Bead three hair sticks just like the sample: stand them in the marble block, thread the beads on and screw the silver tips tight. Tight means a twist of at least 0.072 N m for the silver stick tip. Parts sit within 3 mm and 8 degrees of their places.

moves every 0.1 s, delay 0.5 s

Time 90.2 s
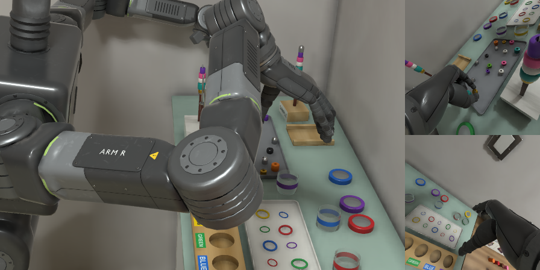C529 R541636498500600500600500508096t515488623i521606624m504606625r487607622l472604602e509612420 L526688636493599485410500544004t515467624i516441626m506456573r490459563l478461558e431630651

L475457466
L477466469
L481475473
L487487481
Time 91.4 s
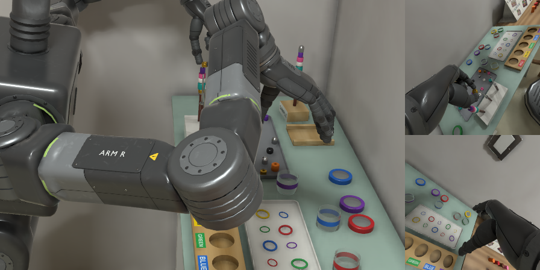C529 R541636498500600500600500508096t515488623i521606624m504606625r487607622l472604602e509612420 L507653609493599485410500543004t515467624i516441626m506456573r490459563l478461558e420631651

L498507493
L499507495
L498508498
L499508499
L499510499
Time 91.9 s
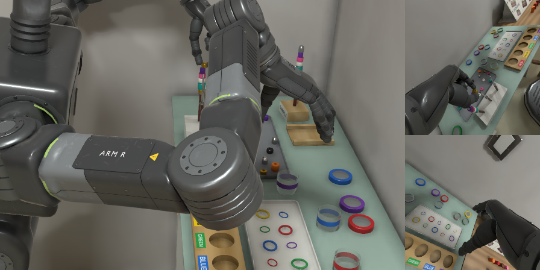C529 R541636498500600500600500508096t515488623i521606624m504606625r487607622l472604602e509612420 L507653608493599485410500544004t515467624i516441626m506456573r490459563l478461558e420631651

L499513499
L499521499
L499527499
L499529499
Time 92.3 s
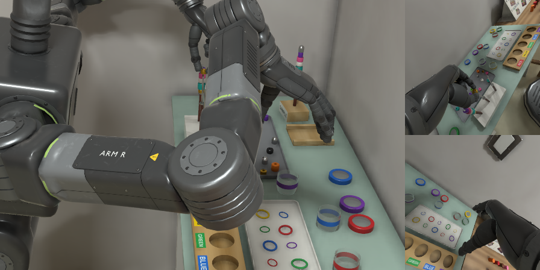C529 R541636498500600500600500508096t515488623i521606624m504606625r487607622l472604602e509612420 L507657607493599485410500544004t515467624i516441626m506456573r490459563l478461558e419631651

L499526499
L499519499
Re499500500 L500512499t501499500m500500499l500500499e499504500
L500505499i500501500l500500499
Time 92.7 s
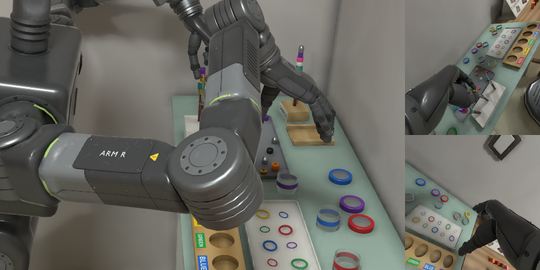C529 R541636498500600500600500508096t515488623i521606624m504606625r487607622l472604602e509612420 L507664607493599485410500544004t515467624i516441626m506456573r490459563l478461558e417632650

L500501499t500501500i500499500m500500501l500500501
Li500498500m500500501l500500501
Lt500502500i500498500
Lt500503500i500497500
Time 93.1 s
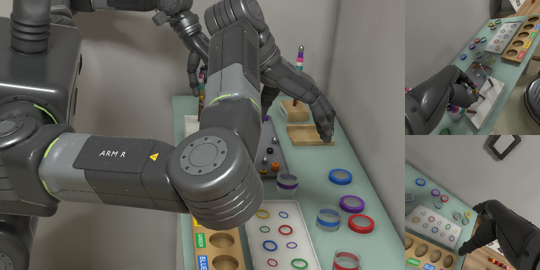C529 R541636498500600500600500508096t515488623i521606624m504606625r487607622l472604602e509612420 L507673607493599485410500544004t515467624i516441626m506456573r490459563l478461558e416632650

Lt500503500i499495500r500500501
Li499496500m500501501r500500502l501500501
hold
hold
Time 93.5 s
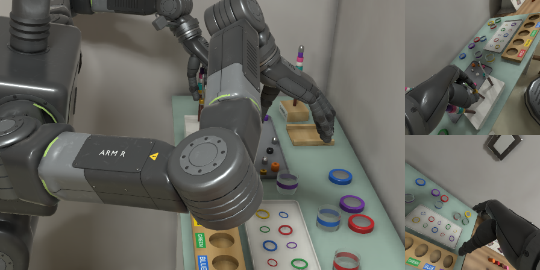C529 R541636498500600500600500508096t515488623i521606624m504606625r487607622l472604602e509612420 L507675607493599485410500544005t515468624i516440626m506456573r490460563l478461558e416633650

L499494499
L499488500r500500501
L500477500500499500500
L502468502t500502500i500498500
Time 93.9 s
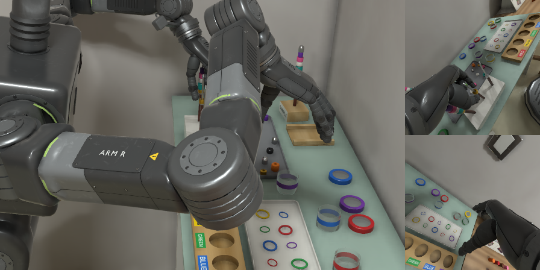C529 R541636498500600500600500508096t515488623i521606624m504606625r487607622l472604602e509612420 L507674607493599485410500544010t515471624i515435626m506456574r491460565l479461559e416633650

L505462506500498500500
L509463512501497500500t500502500i500498500
L513474518500496500500
L517488523500496500500
